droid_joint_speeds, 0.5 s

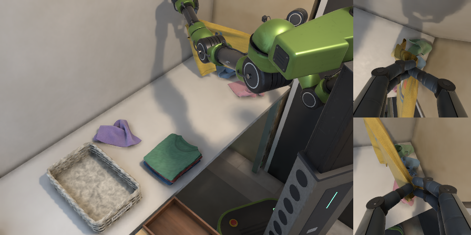R joints -14 19 130 29 -110 91, 578 -79 1174, 69 -5 -72, 21 -94 26, 0, tips 0 -6 142, 12 8 145, -12 8 144. L joints 4 62 47 48 -71 126, 858 156 1175, 22 -26 -94, 60 -72 34, 0, tips 0 2 140, 12 -1 143, -12 -9 145. Torso joints 682. Base. Camera -593 748 2050, 66 -23 -72, -32 -95 1

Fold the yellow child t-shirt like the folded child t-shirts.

[0.00, 0.00, 0.00, 0.00, 0.00, 0.00, 1.00, 0.000, 0.000, 0.000, 0.000, 0.000, 0.000, 0.000, 0.000, 0.000, 0.00, 0.00, -0.01, 0.00, 0.00, 0.00, 1.00, 0.000, 0.000, 0.000, 0.000, 0.000, 0.000, 0.000, 0.000, 0.000, 0.000, 0.000, 0.000, 0.000]
